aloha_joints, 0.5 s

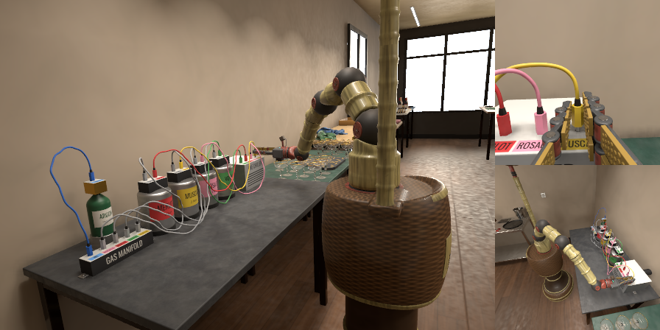R joints 50 48 49 40 123 64 35, 760 -532 946, 100 -1 1, -1 -100 1, 16. Torso joints 206. Base. Camera -141 1105 1265, 50 -84 -21, -87 -50 -6
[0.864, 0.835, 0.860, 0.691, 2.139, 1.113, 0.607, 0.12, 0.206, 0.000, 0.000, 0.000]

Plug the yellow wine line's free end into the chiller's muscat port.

[0.862, 0.893, 0.841, 0.679, 2.110, 1.065, 0.622, 0.00, 0.205, 0.000, 0.000, 0.000]
